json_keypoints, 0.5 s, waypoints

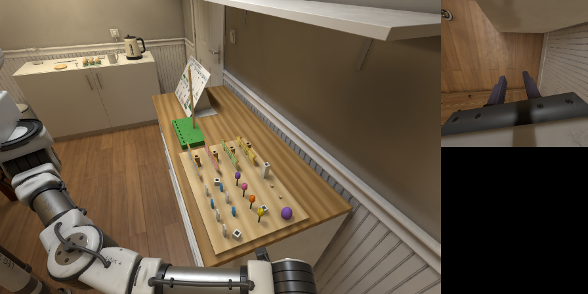R 734 -497 913, 12 6 -99, 96 23 13, 35. Base. Camera 561 -578 1498, 29 73 -62, 93 -37 1
{"arm": {"points": [720.2, -503.6, 1032.3, 707.7, -503.0, 909.8, 760.7, -490.3, 916.8]}, "base": [0.0, 0.0, 0.000]}

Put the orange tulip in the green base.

{"arm": {"points": [756.5, -360.3, 1048.5, 758.3, -377.8, 926.7, 795.8, -338.3, 934.0]}}
